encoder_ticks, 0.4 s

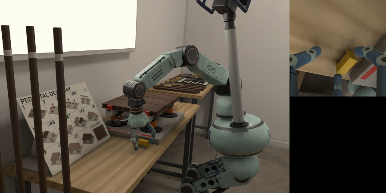R joints -58 51 62 -10 72 158, 290 510 30, -11 -16 -98, -8 -98 17, 73, tips 0 -45 147, 38 22 147, -39 22 147. Torso joints 140. Base. Camera -100 1584 499, 33 -92 -22, -94 -34 5
1384,2631,2758,1933,2865,3846,73,0,-45,147,38,22,147,-39,22,147,140,0,0,2048

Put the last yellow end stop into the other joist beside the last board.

1387,2633,2752,1937,2867,3830,73,0,-45,147,39,23,147,-39,23,147,140,0,0,2048
